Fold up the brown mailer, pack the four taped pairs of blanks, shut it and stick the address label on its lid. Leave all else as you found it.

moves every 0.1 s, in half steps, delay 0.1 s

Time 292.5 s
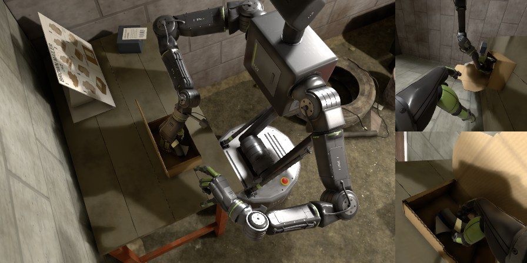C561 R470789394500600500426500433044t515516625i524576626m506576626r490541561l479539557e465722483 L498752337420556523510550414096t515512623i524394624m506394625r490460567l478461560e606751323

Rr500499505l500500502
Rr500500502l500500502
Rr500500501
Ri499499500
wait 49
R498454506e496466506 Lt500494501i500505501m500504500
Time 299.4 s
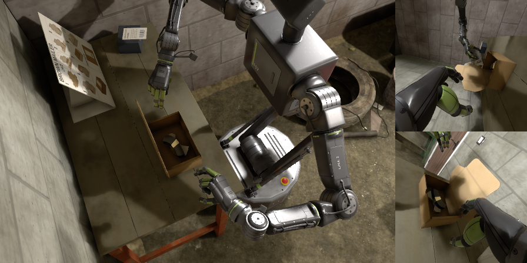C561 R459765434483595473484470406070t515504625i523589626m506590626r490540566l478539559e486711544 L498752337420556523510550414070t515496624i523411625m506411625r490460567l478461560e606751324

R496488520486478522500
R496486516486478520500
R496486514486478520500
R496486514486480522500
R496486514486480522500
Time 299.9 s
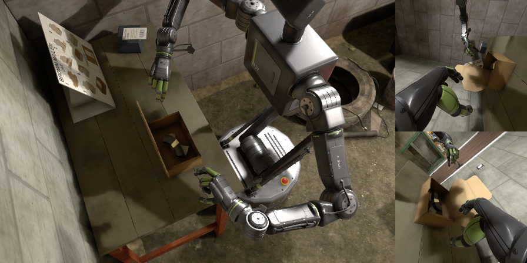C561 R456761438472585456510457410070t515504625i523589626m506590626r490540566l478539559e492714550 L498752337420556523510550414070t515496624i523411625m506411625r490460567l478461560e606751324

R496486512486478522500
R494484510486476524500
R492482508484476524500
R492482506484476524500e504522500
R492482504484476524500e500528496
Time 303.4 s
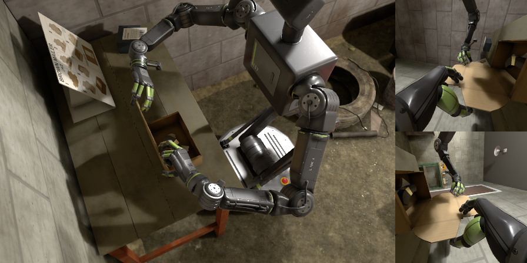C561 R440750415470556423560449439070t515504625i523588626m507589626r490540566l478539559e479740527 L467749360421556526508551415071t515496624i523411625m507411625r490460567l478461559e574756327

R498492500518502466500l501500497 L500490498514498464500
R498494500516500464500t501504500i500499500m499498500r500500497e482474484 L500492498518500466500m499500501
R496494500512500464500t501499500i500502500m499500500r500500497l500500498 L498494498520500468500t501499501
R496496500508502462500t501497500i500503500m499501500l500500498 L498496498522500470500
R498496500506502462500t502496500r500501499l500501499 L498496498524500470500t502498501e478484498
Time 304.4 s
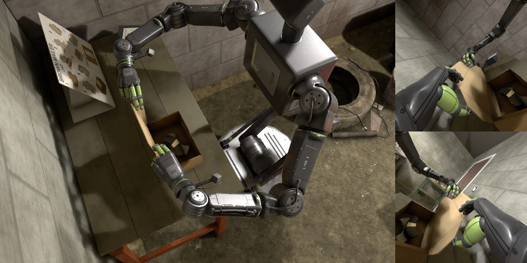C561 R440748415518573434518431430066t512506624i523588626m507587625r490541562l479540556e474738518 L467748360460573556543569441064t513492625i523415625m507412625r490460564l479461558e565750326

R510500498488508466500r500500502l500500501e518556488 L504498508536492488500t503497500i500499500m499501500r500500497l501499498
R512498496482510468500e526560492 L506498510536488494500t503502500i500497500m499499500r500500497l500500498
R516496494476512472500l501500501e534566494 L508498516536488500500t503503500i500497500m499498500l500499498
R526496490470514480500r500500501e546578492 L510496526534488508500t503503500r500499499l500499500
R534496488466514488500e556586486 L512498534532486516500t503503500i500498500m500498500r500499500
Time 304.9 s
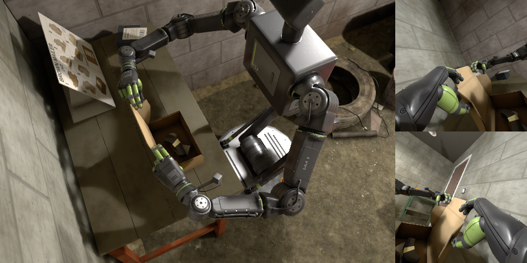C561 R443748414531553421490419442070t513503624i523589626m506588625r490540564l479539558e482755516 L468747363459553574551581470062t513491624i523414625m506414625r490460561l479460554e570759330

R532496488464514494500l500500501e558584476 L512498532528484524500m500498500r500499502l500500502
R526498488466514496500e558578464 L508500528526486524500r500500502l500501502
R516498492478508498500t502502501m500501501r500500501l500500501 L504500518516492516500t502500500i500499500r500500502l500501502
Lm500499500l500501502
Rt502503501 Lr500500501
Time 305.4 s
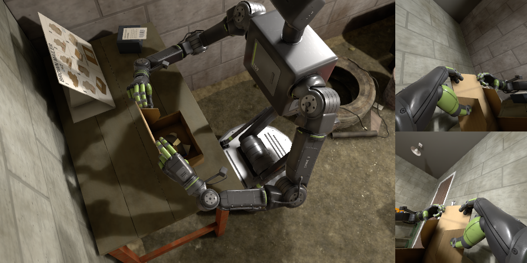C561 R448747411525530408480408465071t514502624i523589626m506589625r490540565l479539559e494770511 L469746369445529578539592493068t514495624i523412625m506412625r490459563l478461557e575771340

Lr500500501
Lt501500500
Rt502503500 Lr500500501l501500501
Rt502504500 L502498502
R494494518500498500500 L514494486500498500500
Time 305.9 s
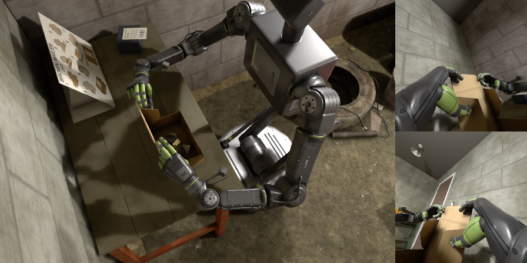C561 R448747411525530408481408465070t515503625i523589626m506589626r490540566l479539559e494770511 L469746369445529578539592493069t514495624i523412625m506412625r490459564l479461558e575771340

R482492546502496500500t502503500 L532492462498496496500
R469490560506496498500 L538490444496498494500t501500501i500499500r500501501l500500501
R463490560510496496500e484478516 L531490436496502492500m500499500
R468494538514496490500t499499500e482478506 L512494448500504482500e500476478
R478498510520494478500t499498500 L496498474506506472500
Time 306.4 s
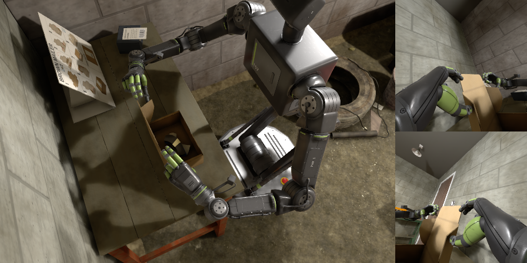C561 R441745423529534410480411460067t517506625i523589626m506589626r490540566l479539559e490765516 L476744357446534577544589491070t515496625i523411625m506411625r490460565l479461559e580766333

R482500496522494472500 L488500490510506466500
R484500494524496470500t499499500 L486500494510504464500
R486502492524496470500 L486500494508504464500
R484504492522496472500 L484504492508506464500
R482506492522496472500 L482508490508506464500
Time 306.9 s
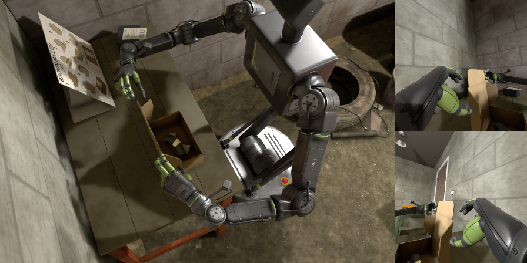C561 R437746422544542421461429441069t515505625i523589626m506589626r490540566l479539559e483757516 L473745354463542583570571495070t515496625i523411625m507411625r490460566l479461559e576758328

R482508492522496470500 L480510490508506464500
R488506494516496480500 L486504494506502474500
R496502498508498492500 L496500500
R502498500 L502498500
hold
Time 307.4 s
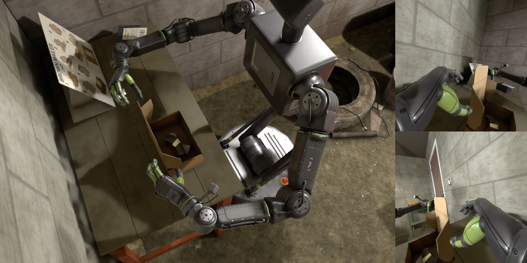C561 R434748421554544428452446431069t515505625i523589626m506589626r490540566l479539559e479752513 L469748352475544586584554496070t515496625i523411625m507411625r490460566l479461559e572754326

hold
hold
R510500486508488506500 L496500520492514496500
R522500470514476510500 L490500538484526494500
R524498464514474516500 L486498542478526498500e446470502
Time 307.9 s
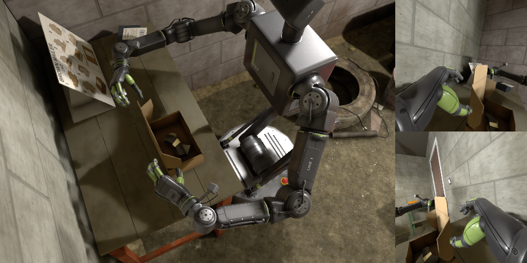C561 R436749419557548433458448426069t515505625i523589626m506589626r490540566l479539559e477750509 L469748355482548586584552488070t515496625i523411625m507411625r490460566l479461559e567751326

R522498468510478520500 L488496538478522506500e456476504
R526496480500488526500e494492490 L502494532480512518500e484494504
R532496494488496532500e510508518 L516496528482504528500e514512500
R538496504484500534500 L526496526484500534500
R540498506482502530500 L528498528488498534500
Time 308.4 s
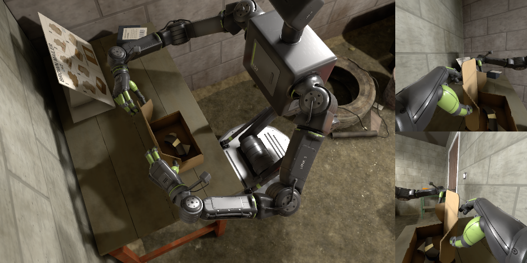C561 R442749413552562441481441422069t515505625i523589626m506589626r490540566l479539559e476750509 L468748363484562577574559467070t515496625i523411625m507411625r490460566l479461559e566751326

R540508504476508518500 L528508528500490528500
R540520502470514504500 L528520530514484526500
R540524500468516502500 L524526532518484528500
R536522496468514508500t501500500 L518524530514488528500t501500499
R520514496480508506500 L510514520508494518500
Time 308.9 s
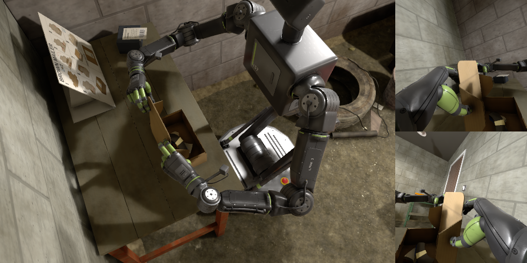C561 R452753413536551422482422441070t514504624i523589626m506589626r490540566l479539559e490765516 L474752371460551576558579478071t515496625i523411625m507411625r490460566l479461559e579765333

R506506498
L500500502502500502500t501499500
R502500498 L500498502
L502500504500500500500
R512504504498496504500 L514504510498498502500t500498501i501501500
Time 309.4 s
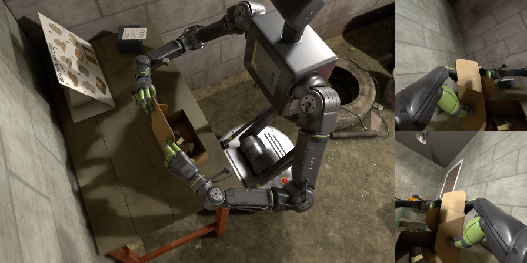C561 R453754413533547418482418446070t515503624i523589626m506589626r490540566l479539559e492766516 L475753372455547576554582481071t515497624i523410625m507411625r490460566l479461559e580767335

R520512510496494506500 L528510514498496506500
R522512510494496508500t500502500 L528512514496496510500t500498501
R520508508494498512500 L520510512494498512500
R516508506494500514500 L514508510494500514500e510510508
R514508504494500514500 L512510508494502514500e508508508
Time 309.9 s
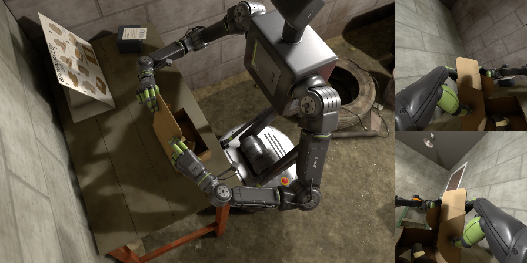C561 R457757415532546417490415448070t515504624i523589626m506589626r490540566l479539559e495769517 L480756375450546573548585479070t515496625i524410625m507411625r490460566l479461559e587771337

R514510504494498512500i501500500 L512510508492502512500e506510512
R516508504494498514500t501501500 L512508510492502512500e506512514
R514508504494500514500 L512508510492502514500t500499500
R512508504494500512500 L512508508492500512500i500502500
R508504502496500508500 L508504506496500508500
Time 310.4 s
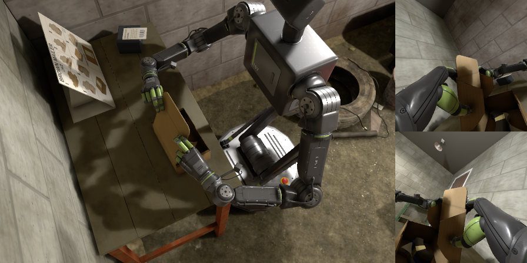C561 R460760417526546415501412453070t515505624i524589626m506589626r490540566l479539559e499772517 L483759376445545570537588472070t515495625i524410625m507411625r490460566l479461559e589773340

hold
R502500500 L500500502
hold
R504500500498500502500 L502500502498500502500t500499499
R514506506496500510500t500500501 L510506508492502508500
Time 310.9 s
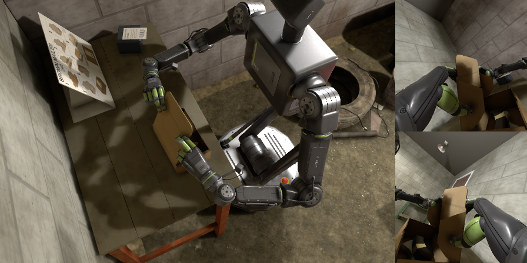C561 R461760417525545414504411454070t516505624i524589625m506589626r490540566l479539559e499772517 L483759377444545570535589471070t515496625i524411625m507411625r490460566l479461559e589774340

R524512512494500520500 L518512512488504516500
R526514512492500524500 L520514514486502520500t500499500
R522514508492500524500t500501500i500500499e520510506 L518514512486500522500
R518516508490500524500e518510504 L518514510486502522500
R518514508490500524500 L516514510486502522500
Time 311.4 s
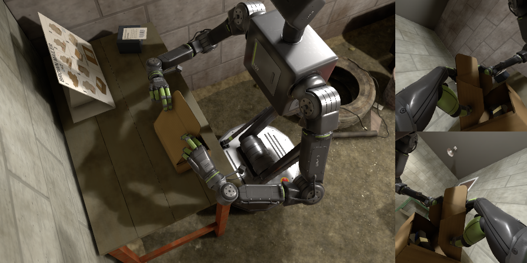C561 R465764419516544412520411459071t515504625i524590625m506589626r490540566l479539559e505775519 L487763379438544565521589460070t515495624i524411625m507411625r490460566l479461559e592777345

R518514506490500524500 L516514510486500522500t500500501
R516512508492498524500i499499501 L518514508486498520500
R502502518504498516500t500502500 L520512500480496506500
R492492526516498510500 L520510492474492490500e534470464
R498490522518498508500i500499500 L518522494474490484500e534466460
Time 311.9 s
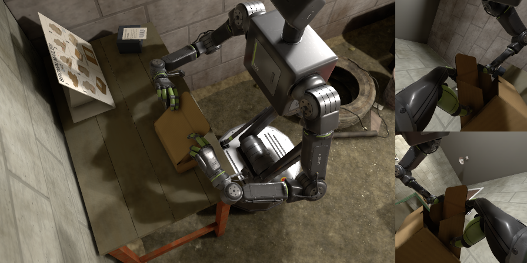C561 R467767423508544411537415462070t515504625i523589625m506589626r490540566l479539559e506775522 L491767379431546556511583446070t515496625i524410625m507411625r490460566l479461559e598776344

R512492512518500508500t500500499i501500500 L518540500476492486500e530476474
R526494512520504510500t500499500 L516552506482496490500e522490492
R538494516520504510500t500499500 L516556508488498494500e518500506
R546496518520500500500 L516558510492500496500e516508514
R550498518522496490500 L512554510494500498500e512510516
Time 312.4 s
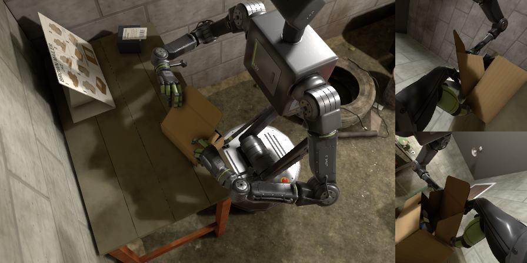C561 R473766427503560420543427447070t515504624i524589625m506589626r490540566l479539559e506768533 L496780380434561543522571434070t515495625i523410625m507411625r490460566l479461559e605774342

R548500514526496484500 L506532508i500502501
R544500508526496484500
R542500504524496486500 L502500500i500499500
R540500500524496486500 L502498498
R536500494524496486500
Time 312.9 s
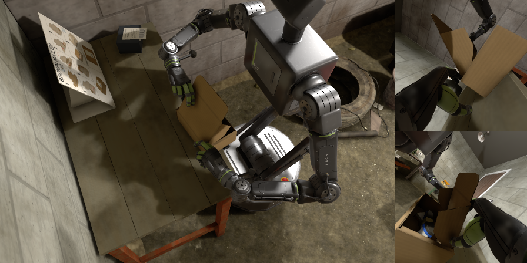C561 R485767431515576437536436432070t515504624i524589625m506589626r490540566l479539559e503759539 L497786381434563542523570432069t515495625i524412626m507411625r490460566l479461559e606775344

R532502488522496486500
R536502474514496490500e476496482
R542504456
R549506436500500500500
R549506426
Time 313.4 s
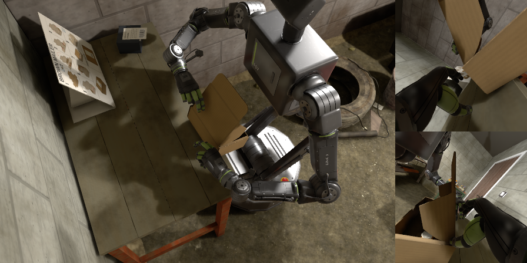C561 R496768423524582448533443425070t515504624i524589625m506589626r490540566l479539559e497760533 L497786381434563542523570432070t515495625i524411626m507411625r490460566l479461559e606775344

R530502450
R510500484
hold
hold
R500498502
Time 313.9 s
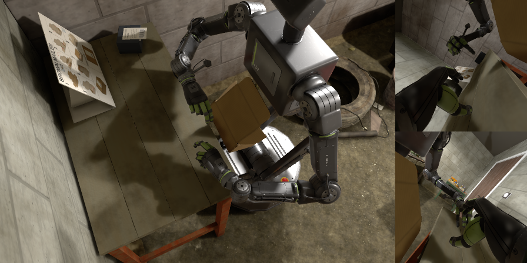C561 R501769415523582448533443425070t515504624i524589625m506589626r490540566l479539559e496763527 L497786381434563542523570432070t515495625i524411626m507411625r490460566l479461559e606775344

hold
hold
hold
hold
hold
